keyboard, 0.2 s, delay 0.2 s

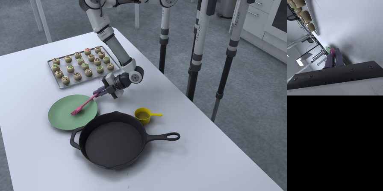R -226 811 884, -86 50 -3, 49 83 -27, 6. Base. Camera 1590, 0 68 73, 100 0 0

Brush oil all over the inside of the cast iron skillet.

> d10 r51 s4 i3 q2 x6
